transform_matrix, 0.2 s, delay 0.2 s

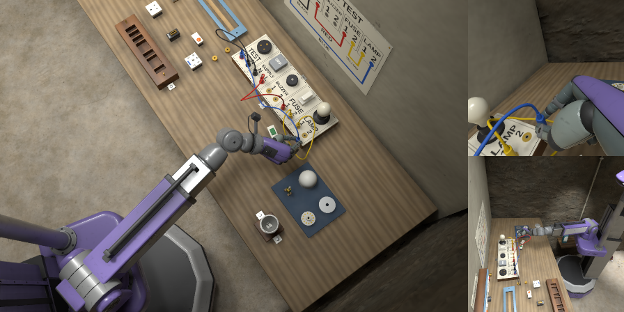R 752 181 89, 73 27 -62, 39 -92 5, 0, tips 14 40 122, 16 63 122, 7 33 72, -8 29 66, -17 31 58. Base. Camera 478 -188 1391, 6 29 -96, 93 -37 -6
matrix: 0.562 0.386 0.732 0.752 0.279 -0.921 0.272 0.181 0.779 0.051 -0.625 0.089; gripper: 0.000; thumb: 0.014 0.040 0.122; index: 0.016 0.063 0.122; middle: 0.007 0.033 0.072; ring: -0.008 0.029 0.066; little: -0.017 0.031 0.058
base: 0.000 0.000 0.000

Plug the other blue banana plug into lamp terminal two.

matrix: 0.563 0.387 0.730 0.752 0.280 -0.921 0.272 0.181 0.778 0.051 -0.627 0.083; thumb: 0.016 0.049 0.119; index: 0.016 0.057 0.121; ring: -0.009 0.029 0.065; little: -0.016 0.031 0.059
